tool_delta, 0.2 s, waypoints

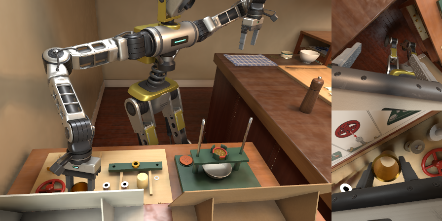R -232 599 450, -4 97 -25, -99 0 16, 53. L 405 292 1079, 0 100 0, -69 0 -72, 110. Base. Camera 703, 3 54 84, 100 -5 0

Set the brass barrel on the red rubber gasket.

R487494460501500498493 L500500500 B500500500
